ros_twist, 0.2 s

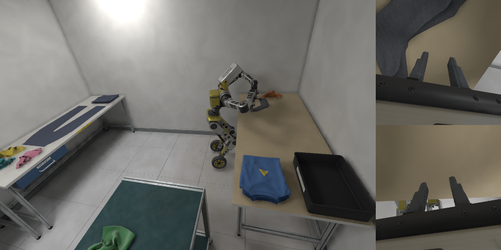R 308 -239 931, 0 0 -100, -4 -100 0, 42. L 421 91 902, 3 1 -100, -98 21 -3, 39. Base. Camera -172 -1970 1913, -11 84 -54, 99 5 -13

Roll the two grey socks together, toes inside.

right_twist: {linear: {x: -0.023, y: -0.040, z: 0.000}, angular: {x: 0.00, y: 0.00, z: 0.00}}
right_gripper: {position: 0.042}
left_twist: {linear: {x: -0.019, y: -0.118, z: -0.035}, angular: {x: -0.01, y: -0.08, z: 0.68}}
left_gripper: {position: 0.039}
cmd_vel: {linear: {x: 0.000, y: 0.000}, angular: {z: 0.00}}
